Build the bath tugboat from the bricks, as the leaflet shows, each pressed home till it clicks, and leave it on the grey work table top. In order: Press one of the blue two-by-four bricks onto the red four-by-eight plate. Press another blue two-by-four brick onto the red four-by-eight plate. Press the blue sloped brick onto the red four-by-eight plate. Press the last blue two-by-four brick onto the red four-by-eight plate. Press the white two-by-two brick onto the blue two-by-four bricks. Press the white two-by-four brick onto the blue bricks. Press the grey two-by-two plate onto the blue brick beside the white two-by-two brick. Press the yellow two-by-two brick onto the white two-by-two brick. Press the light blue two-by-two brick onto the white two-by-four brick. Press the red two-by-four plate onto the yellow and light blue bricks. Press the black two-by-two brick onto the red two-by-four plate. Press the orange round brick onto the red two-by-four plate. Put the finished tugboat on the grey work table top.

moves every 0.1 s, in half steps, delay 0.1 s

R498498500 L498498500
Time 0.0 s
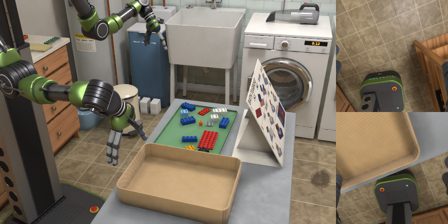C529 R467669495508600501437506422126t500425646i512574647m488574647e378618525 L483669741509599509571500430126t500575645i512426647m488426647e414625680

B503501502
B511504506
B522508512
B533513517
B541516522
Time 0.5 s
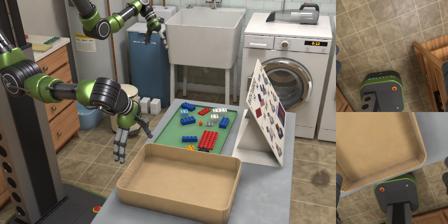C529 R478668497509600501440506420126t500425646i512574647m488574647e389618524 L486668744509599509573500432126t500575645i512426647m488426647e420624681

B548519526
B553520528
B555521529
R494498499 B553521529
B549520527
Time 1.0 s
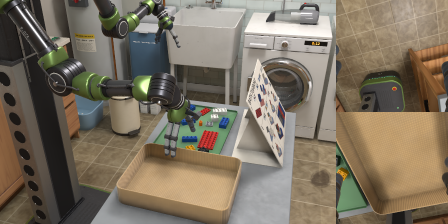C529 R518669507508600502448506415126t500425646i512574647m488574647e425618525 L502669754507599510580500439126t500575645i512426647m488426647e441624684

B544518524
B536514520
B527510515
B516506509
hold
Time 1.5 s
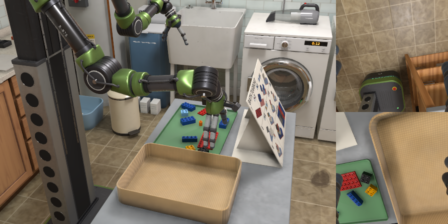C529 R543669516507600502454505412126t500425646i512574647m488574647e448619528 L511669761507599511583500445126t500575645i512426647m488426647e454625688

hold
hold
hold
hold
hold
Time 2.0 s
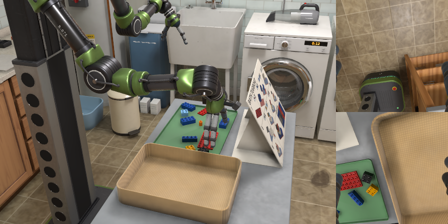C529 R542668516508600502454506412126t500425646i512574647m488574647e448618528 L510669761507599511583500445126t500575645i512426647m488426647e454624688

hold
hold
hold
hold
R498506500e504506500 L498506498e502506500
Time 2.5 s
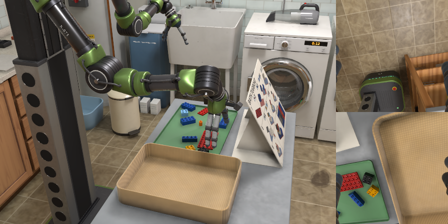C529 R542669516508600502454506412126t500425646i512574647m488574647e448619528 L510669761507599511583500445126t500575645i512426647m488426647e454625688

R500522500e504520500 L500522498e502522500
R500542500e502538500 L500542498e502540500
R498556498e502550500 L498556500e500552500
R498564498e502556500 L498562500e500556500
R496560498e502556500 L496558500e500558500
